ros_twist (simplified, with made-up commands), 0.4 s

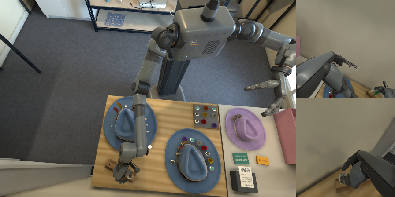R 706 -508 1007, 35 31 -88, 37 -91 -17, 6, tips 17 31 124, 25 62 125, 6 44 75, -13 40 66. L 499 76 1391, 20 -83 -52, -96 -27 5, 96, tips 17 13 122, 29 -106 123, 6 -107 125, -18 -107 121. Base. Camera 657 -420 1963, -38 10 -92, 17 98 4

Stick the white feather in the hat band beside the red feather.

right_twist: {linear: {x: 0.001, y: 0.000, z: -0.001}, angular: {x: 0.00, y: 0.00, z: 0.00}}
right_gripper: {position: 0.000}
right_thumb: {thumb_x: 0.000, thumb_y: 0.014, thumb_z: 0.000}
right_index: {index_x: -0.002, index_y: -0.015, index_z: 0.000}
right_middle: {middle_x: 0.000, middle_y: 0.000, middle_z: 0.000}
right_ring: {ring_x: 0.000, ring_y: 0.000, ring_z: 0.000}
left_twist: {linear: {x: 0.000, y: 0.000, z: 0.000}, angular: {x: 0.00, y: 0.00, z: 0.00}}
left_gripper: {position: 0.096}
left_thumb: {thumb_x: 0.000, thumb_y: 0.000, thumb_z: 0.000}
left_index: {index_x: 0.000, index_y: 0.000, index_z: 0.000}
left_middle: {middle_x: 0.000, middle_y: 0.000, middle_z: 0.000}
left_ring: {ring_x: 0.000, ring_y: 0.000, ring_z: 0.000}
cmd_vel: {linear: {x: 0.000, y: 0.000}, angular: {z: 0.000}}
